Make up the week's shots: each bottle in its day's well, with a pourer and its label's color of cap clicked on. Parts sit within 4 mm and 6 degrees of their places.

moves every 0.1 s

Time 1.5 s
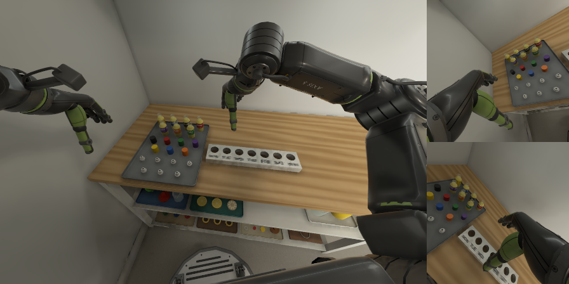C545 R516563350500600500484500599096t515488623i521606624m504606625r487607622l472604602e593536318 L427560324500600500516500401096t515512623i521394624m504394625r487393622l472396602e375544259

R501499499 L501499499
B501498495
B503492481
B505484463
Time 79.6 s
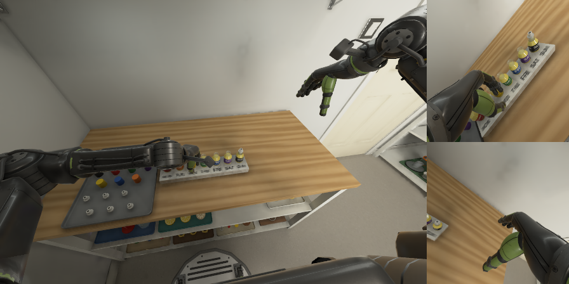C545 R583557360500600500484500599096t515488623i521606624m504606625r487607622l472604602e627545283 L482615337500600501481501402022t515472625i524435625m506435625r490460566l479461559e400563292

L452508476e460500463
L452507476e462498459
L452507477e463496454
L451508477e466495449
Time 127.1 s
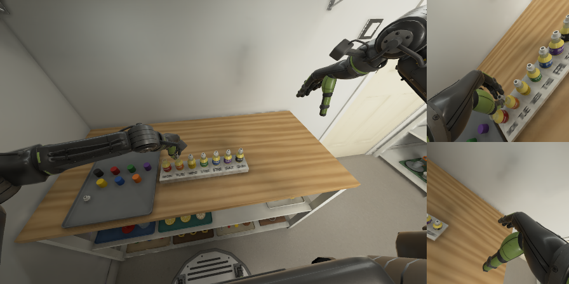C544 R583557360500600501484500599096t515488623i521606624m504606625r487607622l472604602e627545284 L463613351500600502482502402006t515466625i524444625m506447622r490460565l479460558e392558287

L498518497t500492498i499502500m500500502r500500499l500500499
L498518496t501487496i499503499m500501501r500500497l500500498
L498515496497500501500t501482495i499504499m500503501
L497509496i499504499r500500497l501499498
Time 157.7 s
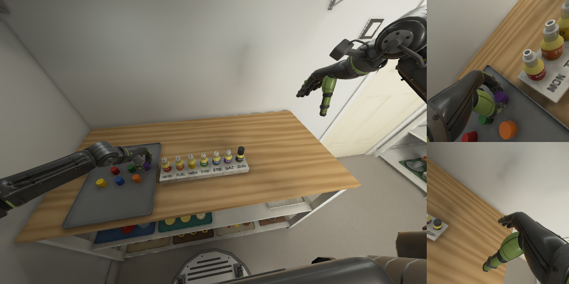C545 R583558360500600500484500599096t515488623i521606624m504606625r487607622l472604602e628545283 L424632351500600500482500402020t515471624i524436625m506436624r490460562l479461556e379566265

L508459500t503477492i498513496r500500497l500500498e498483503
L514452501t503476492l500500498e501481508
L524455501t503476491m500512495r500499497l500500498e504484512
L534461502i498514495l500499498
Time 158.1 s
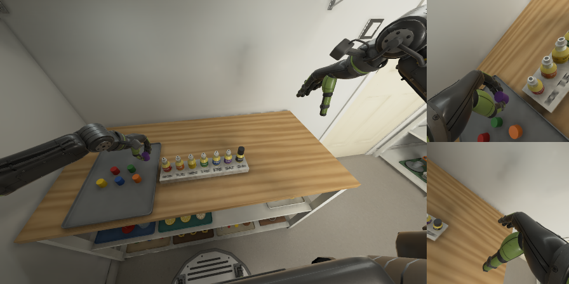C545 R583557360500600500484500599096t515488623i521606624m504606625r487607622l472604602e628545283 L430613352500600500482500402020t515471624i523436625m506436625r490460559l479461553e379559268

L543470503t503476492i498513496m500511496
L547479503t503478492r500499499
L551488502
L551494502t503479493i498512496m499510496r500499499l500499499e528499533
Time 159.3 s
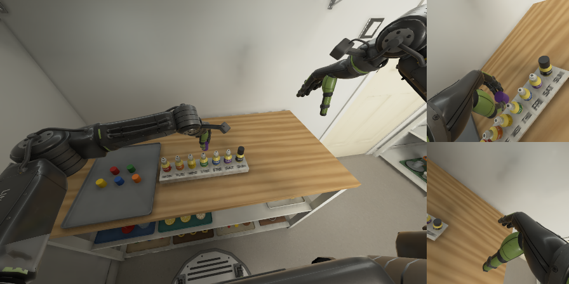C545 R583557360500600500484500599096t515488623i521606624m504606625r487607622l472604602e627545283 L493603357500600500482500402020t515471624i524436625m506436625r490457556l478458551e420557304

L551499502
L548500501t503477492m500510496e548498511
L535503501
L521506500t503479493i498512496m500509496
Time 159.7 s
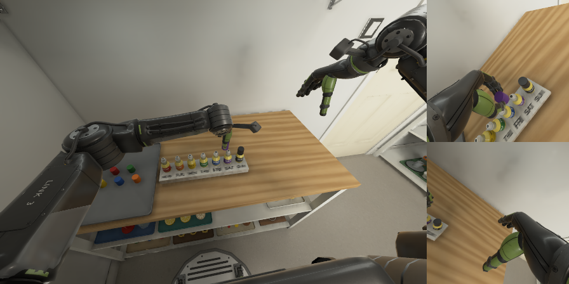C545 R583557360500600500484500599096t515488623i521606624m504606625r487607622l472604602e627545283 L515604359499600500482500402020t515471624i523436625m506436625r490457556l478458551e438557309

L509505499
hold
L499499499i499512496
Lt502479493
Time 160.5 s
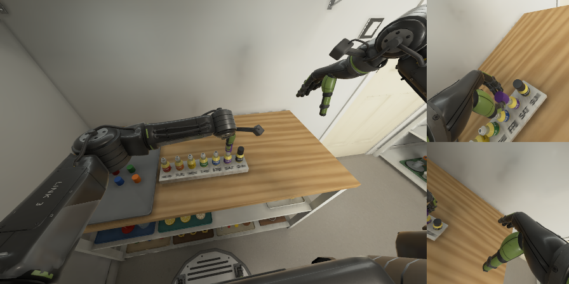C545 R583557360500600500484500599096t515488623i521606624m504606625r487607622l472604602e627545283 L518607359503600500482501402020t515471624i524436625m506436625r490457556l478458551e439560309

L498511498501500497500
L499510499
L499509499500500499500
L500509499
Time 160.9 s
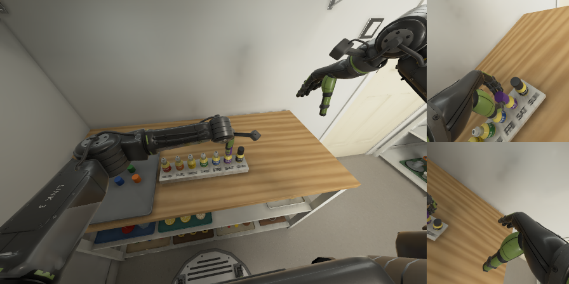C545 R583557360500600500484500599096t515488623i521606624m504606625r487607622l472604602e627545283 L518612359506600501482502402020t515471624i524436625m506436625r490457556l478458551e438564308

L499509499t502480494m500508497
L499509499
L499508499
L499508498
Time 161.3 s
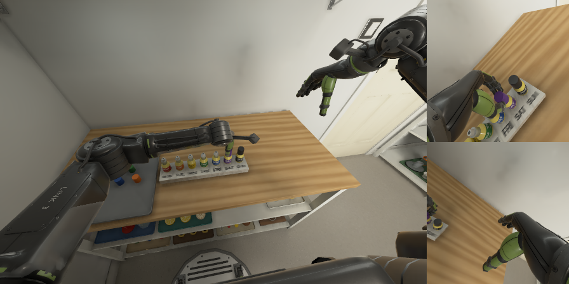C545 R583557360500600500484500599096t515488623i521606624m504606625r487607622l472604602e627545284 L518615359506600502482503402020t515472624i524437625m506437625r490457556l478458551e438566308

hold
L499503499t503477493i498512496
L499498499t503476492i497513496m500509497
L499495499
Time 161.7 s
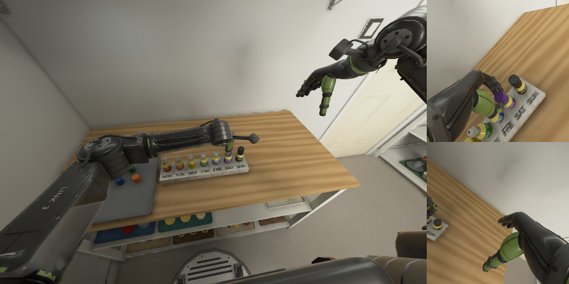C545 R583558360500600500484500599096t515488623i521606624m504606625r487607622l472604602e627545284 L518615359506600501482502402020t515472624i524437625m506437625r490457556l478458551e438566308

L500492499e500493501
Lt503477492
hold
Lt503479493i499513495m500508496
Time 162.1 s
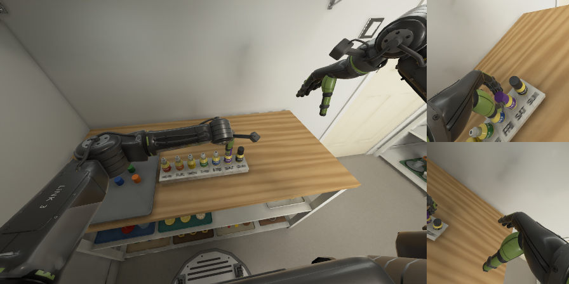C545 R583557360500600500484500599096t515488623i521606624m504606625r487607622l472604602e627545283 L518613359506600501482502402020t515471624i523436625m506436625r490457556l478458551e438564308

Lt503480494
Lt503481494i498512496m499508497
L499498499
Lt503479493
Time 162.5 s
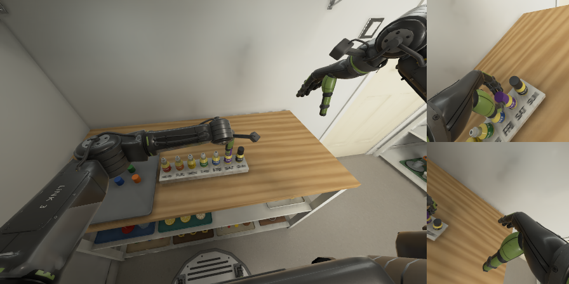C545 R583557360500600500484500599096t515488623i521606624m504606625r487607622l472604602e627545283 L518613359506600501482502402020t515472624i523436625m506436625r490457556l478458551e438564308

L499499499
L499501499
L499503499t501487496i499508497m500505498
L499502499t500498500i500501500m500501500
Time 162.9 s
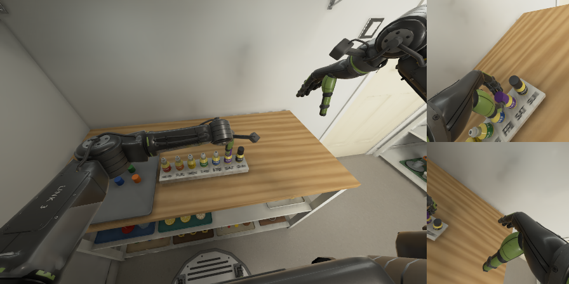C545 R583557360500600500484500599096t515488623i521606624m504606625r487607622l472604602e627545283 L518614359506600501482502402020t515472624i523436625m505436625r490457556l478458551e438564308

Lt500502500i500498500m500498500
Lt500504500i500496500m500496500
L499493498t500507500i500492500m500492500r500501501l500501501
L499479498i500493500m500492500r500501502l500500503
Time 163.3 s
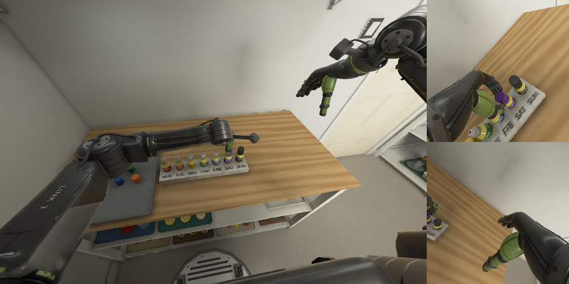C545 R583557360500600500484500599096t515488623i521606624m504606625r487607622l472604602e627545283 L518614359506600501482502402029t515476624i523431625m505432625r490457556l478458551e438564308

L491471498t500504500m501495500r500502506l500501504
L475472495i500499500r500501504l501503504
L460481491500500501500r501503504l501502505e464489494
L451492489r501502504e455492489
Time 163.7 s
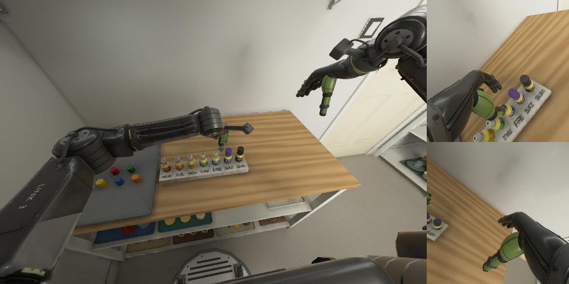C545 R583558360500600500484500599096t515488623i521606624m504606625r487607622l472604602e627545283 L508603357505600502482502402037t515480624i523427625m506427625r490459561l478461556e428559307

L447500489r500501503
L447503489499500501500l501500502
L448503488r500499501
L448503488r500499501
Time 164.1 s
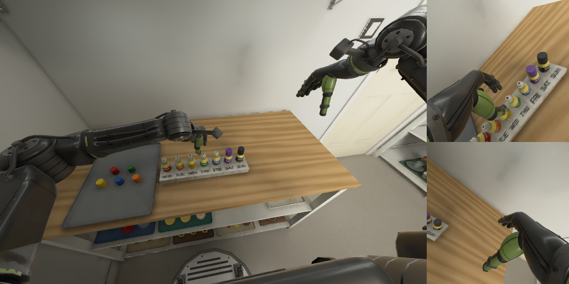C545 R583557360500600500484500599096t515488623i521606624m504606625r487607622l472604602e627545283 L486604352504600501482502402037t515480624i523427625m506427625r490460564l479461559e408559298

L447503489500500501500r500499501e458499471
L446503489r500500501e460497468
L446503489e462497465
L447504488499500501500
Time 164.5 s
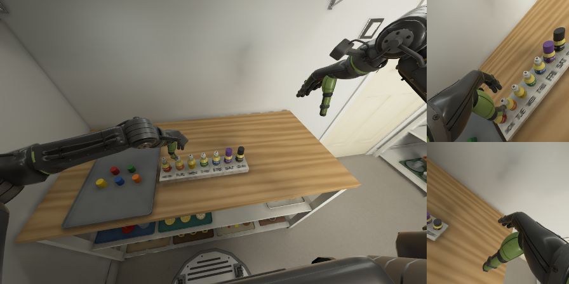C545 R583557360500600500484500599096t515488623i521606624m504606625r487607622l472604602e628545283 L464606347504600501482502402037t515480624i523427625m506427625r490460566l479461560e390559284

L447503488
L447503488499500501500
L447504488500500501500
L447504488500500501500
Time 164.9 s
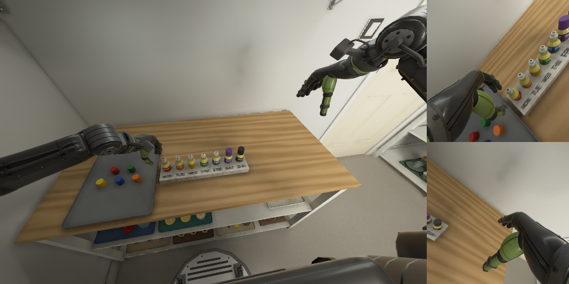C545 R583557360500600500484500599096t515488623i521606624m504606625r487607622l472604602e628545283 L441608342502600501482501402037t515480624i523427625m506427625r490460566l479461560e378558266

L447503489e482494460
L447503489500500501500e486492463
L447503488
L447503488499500501500
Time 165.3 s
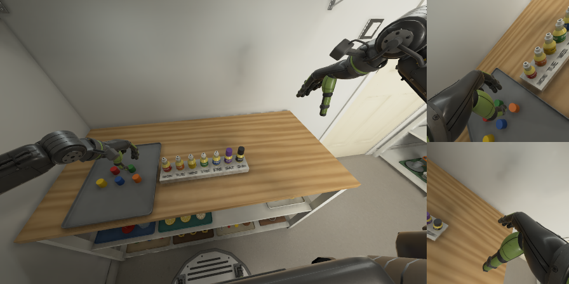C545 R583557360500600500484500599096t515488623i521606624m504606625r487607622l472604602e628545283 L418609337501600501481501402037t515480624i523427625m506427625r490460566l479461560e372556249

L450507489
L460520491500500501500
L471529493
L487529496
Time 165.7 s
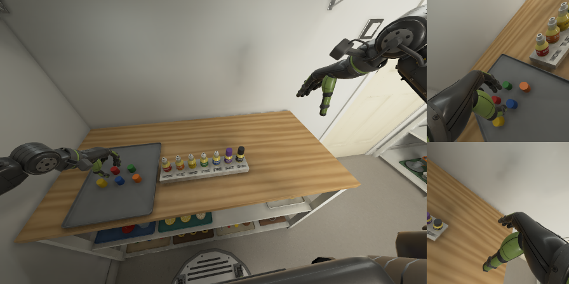C544 R583557360500600500484500599096t515488623i521606624m504606625r487607622l472604602e628545284 L402615334501600500481500402037t515480624i523427625m506427625r490460566l479461560e370556240

L497522498
L501511499
hold
hold
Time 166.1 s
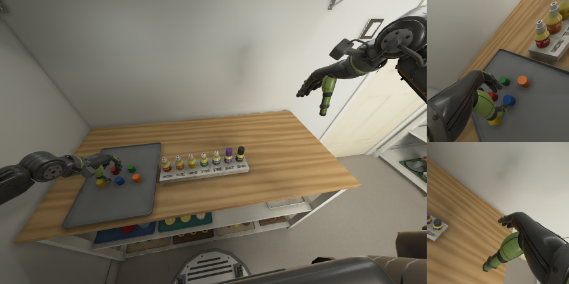C545 R583557360500600500484500599096t515488623i521606624m504606625r487607622l472604602e628545284 L400623333500600500481500402037t515480624i523427625m506427625r490460566l479461560e370557240

hold
L500507498
L500515497
L500517497
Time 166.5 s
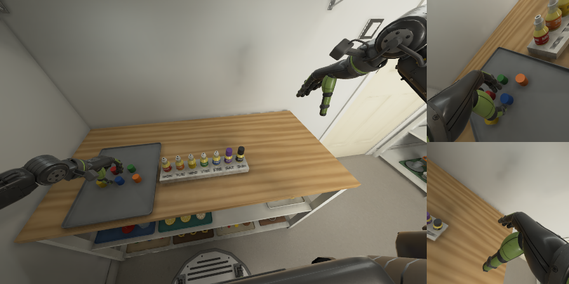C545 R583557360500600500484500599096t515488623i521606624m504606625r487607622l472604602e628545284 L400626333500600500482500402037t515480624i523427625m506427625r490460566l479461560e370558241

L500514498t500495500i500506500m500506500
L500512499t500498500i500501500m500501500
L501510498t501489498i500505499m500505499r500499499l500500498
L501505499t500496500i500505500m500505500r500499500l499500500
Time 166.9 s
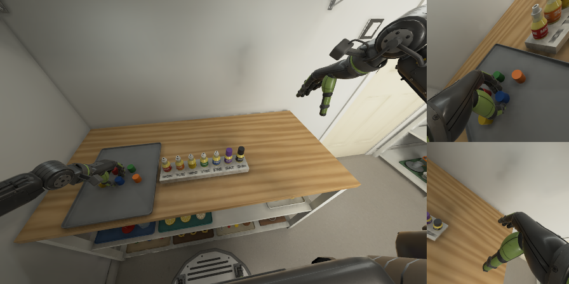C545 R583557360500600500484500599096t515488623i521606624m504606625r487607622l472604602e628545284 L400633332500600500482500402027t515473623i523431625m506431625r490460565l479461559e371560242

Li500504500m500504500l500500501
Lt499504501i500503500m500504500r500500501l500500501
Lt500495499m500501499
Lt501484496i499507498m500506497r500500497l500500497
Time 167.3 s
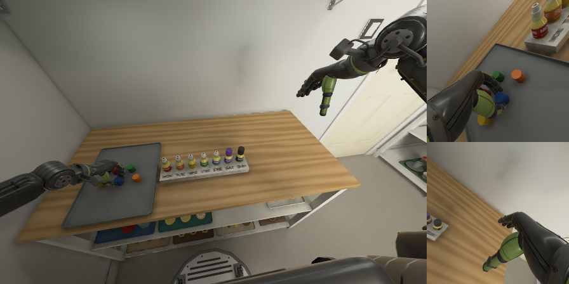C545 R583557360500600500484500599096t515488623i521606624m504606625r487607622l472604602e628545284 L400633332500600500482500402025t515474624i523435625m506435625r490459566l479461560e371560242

Lt503474491i499511496m499510495l501500497
Li498512496m499512495
L500499499t502476492i498514496m499513496r500500497l501499497
L500497499t502477492m500513495
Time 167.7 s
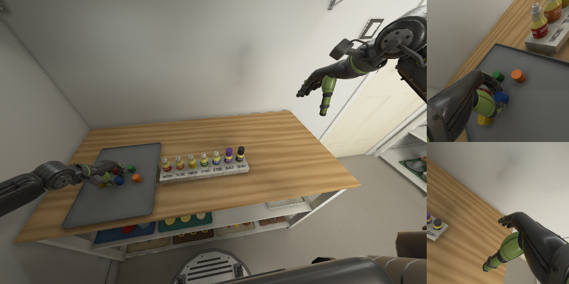C545 R583557360500600500484500599096t515488623i521606624m504606625r487607622l472604602e628545284 L400633332500600500482500402020t515470623i523435625m505436624r491459562l479460556e371560242

L501485499r499500497
L503470500m500512495r499500497l500500498
L508459501
L515452503r500499497l500500498e499487502
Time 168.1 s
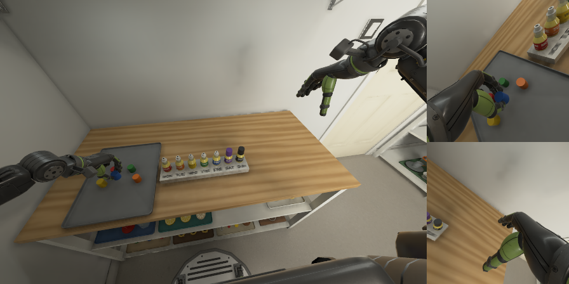C545 R583557360500600500484500599096t515488623i521606624m504606625r487607622l472604602e628545284 L403620333500600500482501402020t515471624i523436625m506436624r490460559l479460553e370557240

L524455505
L534461508r500499498l500499498
L542471509
L547479510
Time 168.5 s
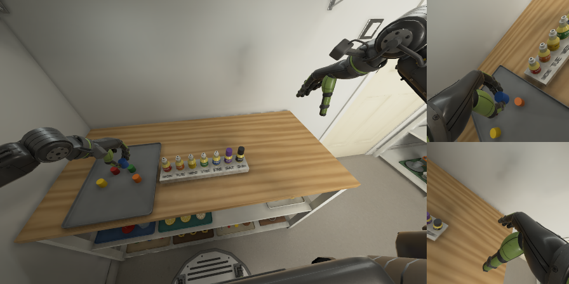C545 R583557360500600500484500599096t515488623i521606624m504606625r487607622l472604602e628545284 L418605336500600500481500402020t515471624i523436625m506436624r490459557l478459552e371554247

L550489510r500499499l500499499
L552494511
L552498511e518500543
L553499510
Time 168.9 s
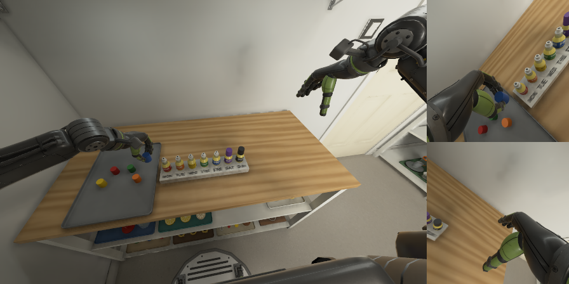C545 R583557360500600500484500599096t515488623i521606624m504606625r487607622l472604602e628545283 L440603342500600500482500402020t515471624i523436625m506436624r490458556l478458551e377555265

L553498510
L552499510
L551499510
L551499510
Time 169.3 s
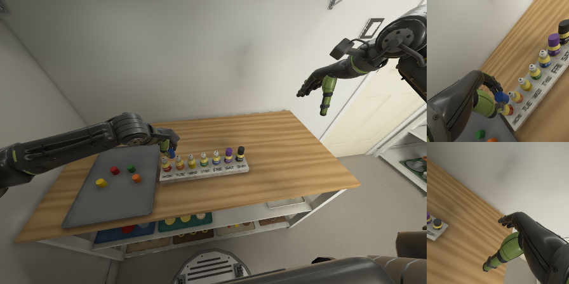C545 R583557360500600500484500599096t515488623i521606624m504606625r487607622l472604602e628545283 L462603347500600500481500402020t515471624i523436625m506436624r490458556l478458551e389556283

L552498510e538500536
L552499510e540498533
L551499510e543499530
L550499510e544502526
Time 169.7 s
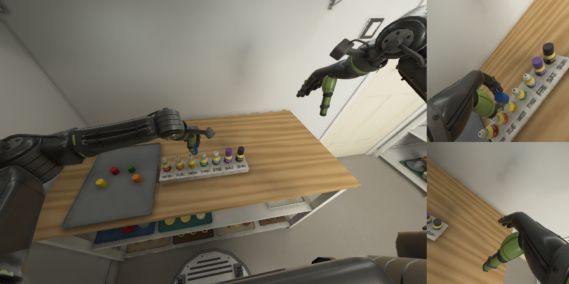C545 R583557360500600500484500599096t515488623i521606624m504606625r487607622l472604602e627545283 L482603351499600500481499402020t515471624i523436625m506436624r490458556l478458551e407556298

L550498510501500499500e546500523
L547499509
L535503506
L521507503
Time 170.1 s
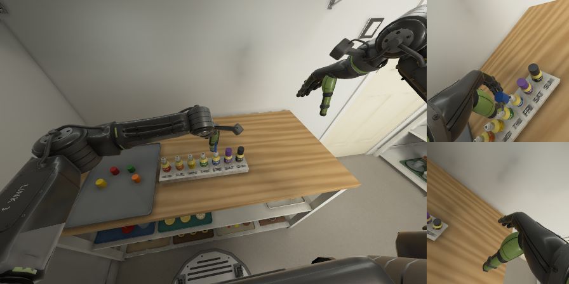C545 R583557360500600500484500599096t515488623i521606624m504606625r487607622l472604602e627545283 L502604356500600500482500402020t515471624i523436625m506436624r490458556l478458551e424557306

L509506501
hold
hold
hold
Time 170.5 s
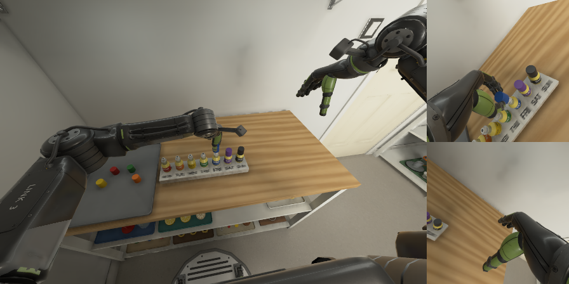C545 R583557360500600500484500599096t515488623i521606624m504606625r487607622l472604602e627545283 L504605357500600500481500402020t515471624i523436625m506436624r490458556l478458551e427558306

L499504498500500498500
L499509498500500497500
L498511498500500497500
L499510498
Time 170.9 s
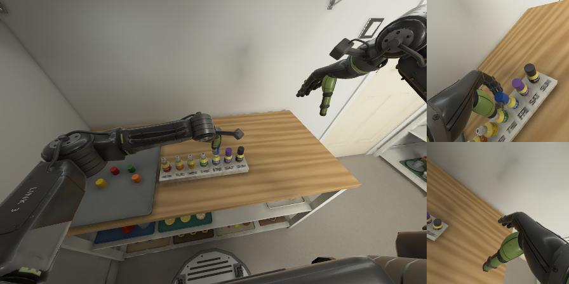C545 R583557360500600500484500599096t515488623i521606624m504606625r487607622l472604602e627545283 L504609356504600500481501402020t515471624i523436625m506436624r490458556l478458551e425561306

L499509498
L499509499
L499509499
L500509499
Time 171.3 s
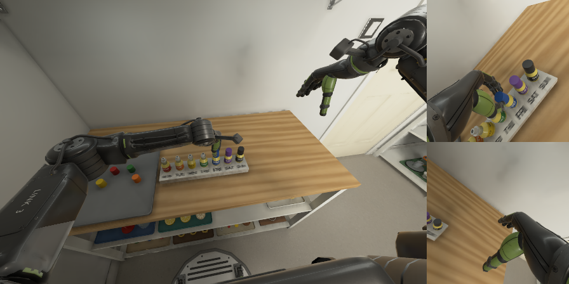C545 R583557360500600500484500599096t515488623i521606624m504606625r487607622l472604602e627545283 L504614356504600500481501402020t515471624i523436625m506436624r490458556l478458551e425564305

L500508499
L499508499
L498509498
hold
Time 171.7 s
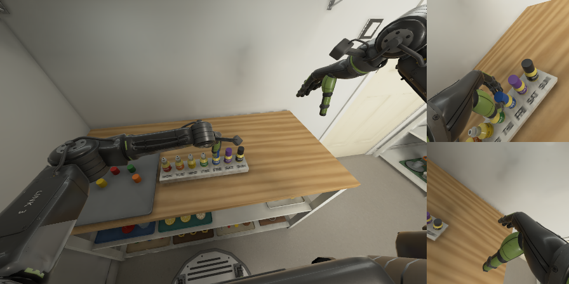C544 R583557360500600501484500599096t515488623i521606624m504606625r487607622l472604602e627545284 L504615357504600501481502402020t515471624i523436625m506436624r490458556l478458551e426565306

L498504499
L498499499e501496501
L499496499e500494501
L499493499
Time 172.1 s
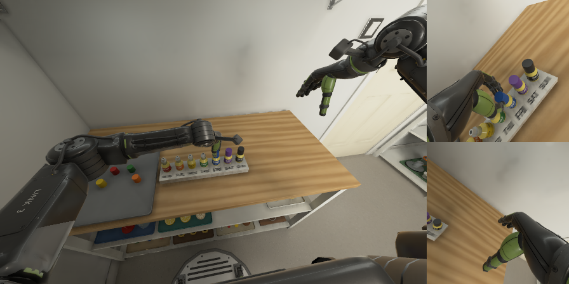C545 R583558360500600500484500599096t515488623i521606624m504606625r487607622l472604602e627545283 L504614356504600500481501402020t515471624i523436625m506436624r490458556l478458551e426564305

L499493498
hold
hold
hold
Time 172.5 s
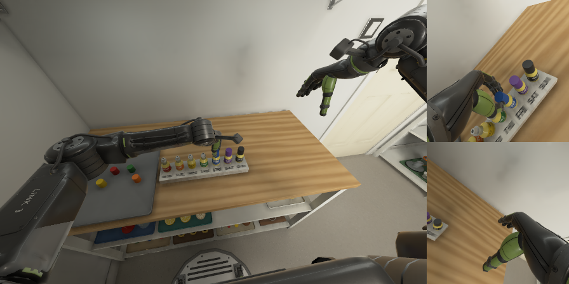C545 R583557360500600500484500599096t515488623i521606624m504606625r487607622l472604602e627545283 L504613356504600500481501402020t515471624i523436625m506436624r490458556l478458551e425563305

L499501499
L499503499t501482495i499510497m500509497r500499500
L499503499t500494499i499503499m500503499r500499500
Lt500501500i500499500m500499500r500501500
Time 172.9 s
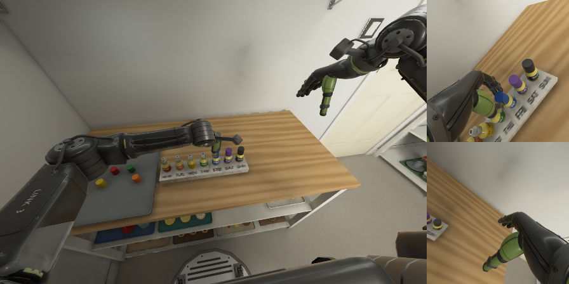C545 R583557360500600500484500599096t515488623i521606624m504606625r487607622l472604602e627545283 L504614356504600500481501402021t514472624i523436625m506436625r490457556l478458551e425564305

Lt500503500i500496500m500497500r500501500
L499496499t500504500i500495500m500495500
L499484499t501507500i500492500m500492500r500501504l500502504
L496472499i500494500m500494500l500501503
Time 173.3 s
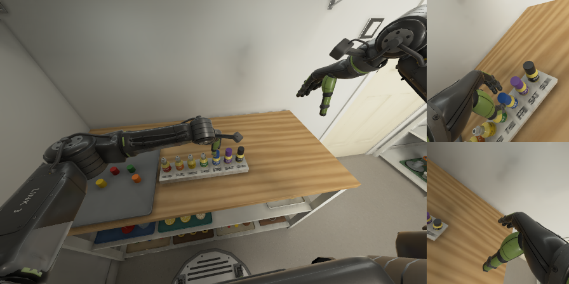C545 R583557360500600500484500599096t515488623i521606624m504606625r487607622l472604602e627545283 L504612356504600500482501402031t514476624i524430625m506430625r490458557l478459551e425562305

L480471498t500504500i500497500r500501507l501502506
L462478497t500501500e468486490
L451490496r500501504l500500503
L447500496500500501500r500500502l500500502
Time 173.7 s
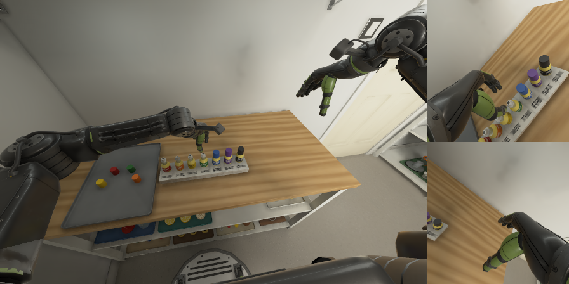C545 R583557360500600500484500599096t515488623i521606624m504606625r487607622l472604602e627545283 L488603355503600501482501402038t515480624i524427625m506427625r490460564l478460557e413557301

L446504495r500500502l500500502
L446504495r500500502
L445504496e461499470
L446504496500500501500e466498470
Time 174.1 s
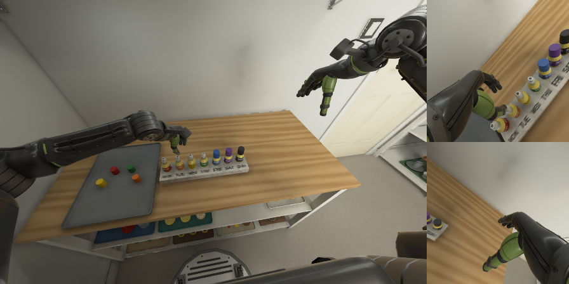C545 R583557360500600500484500599096t515488623i521606624m504606625r487607622l472604602e628545283 L465605353503600501482501402038t515480624i524427625m506427625r490460566l478461559e396558289

L446504496e468498468
L446505495e472498468
L446505495499500501500
L445504495
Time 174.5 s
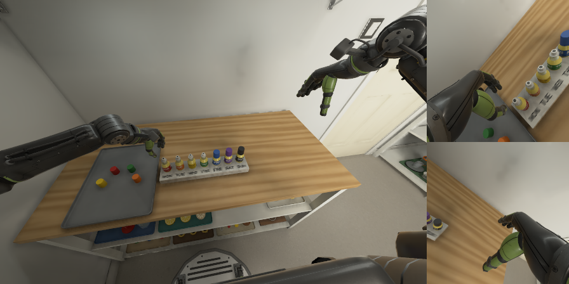C545 R583557360500600500484500599096t515488623i521606624m504606625r487607622l472604602e628545283 L444607352502600500482500402038t515480624i524427625m506427625r490460566l478461559e383557275

L445503496
L445504496500500501500
L446505495
L448507495
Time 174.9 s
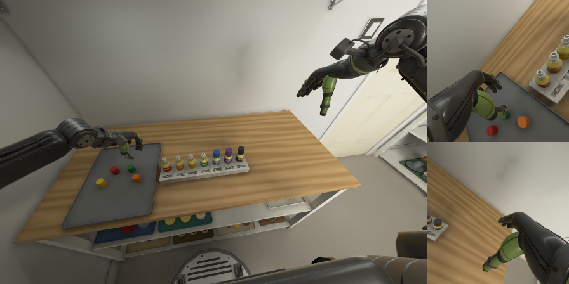C545 R583557360500600500484500599096t515488623i521606624m504606625r487607622l472604602e628545283 L418610350501600500481500402038t515480624i524427625m506427625r490460566l478461559e376557262

L455516496e492499480
L466527497500500501500
L482529498
L494526498
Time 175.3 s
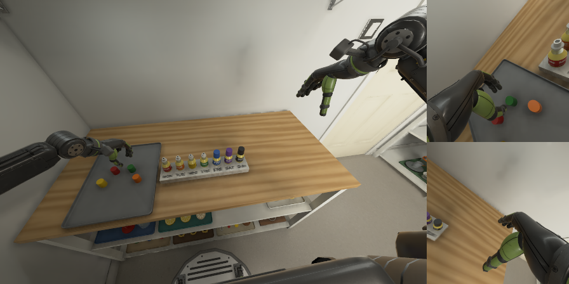C545 R583557360500600500484500599096t515488623i521606624m504606625r487607622l472604602e628545283 L406621349500600500481500402038t515480624i524427625m506427625r490460566l478461559e374559256

L500514499
L501504499
hold
hold
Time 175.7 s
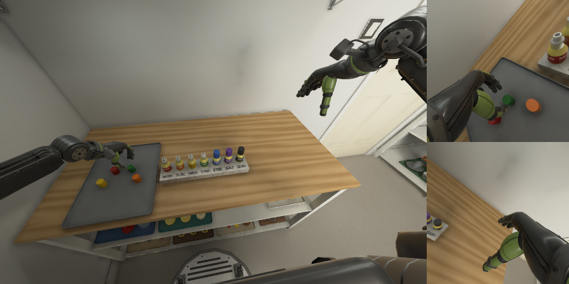C545 R583557360500600500484500599096t515488623i521606624m504606625r487607622l472604602e628545283 L406623349500600500481500402038t515480624i524427625m506427625r490460566l478461559e374560256

L500507498
L500515498
L500517498
L499515498t500495500i500505500m500505500
